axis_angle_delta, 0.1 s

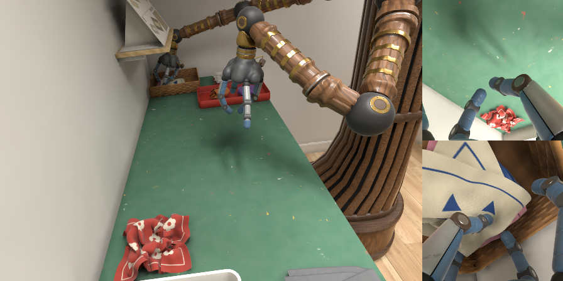R 951 -575 59, 41 1 -91, 91 1 41, 28, tips 0 -13 179, 93 0 179, 0 35 179, -93 0 179. L 599 293 218, 17 0 -98, -98 -2 -17, 15, tips 0 5 176, 139 0 161, 0 -29 179, -140 0 160. Base. Camera 707 1163 644, 0 -85 -52, -99 6 -10

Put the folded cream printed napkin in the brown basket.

right position: 0.0 0.0 0.0; gripper: 2.8; thumb: 0.0 0.1 -0.1; index: 0.0 0.0 0.0; middle: 0.0 0.0 0.0; ring: 0.0 0.0 0.0
left position: 0.0 0.0 0.0; rotation: -0.84 0.55 0.00 0.1; gripper: 1.5; thumb: 0.0 0.0 0.0; index: 0.1 0.0 -0.1; middle: 0.0 0.0 0.0; ring: 0.1 0.0 0.0
base: 0.0 0.0 0.0
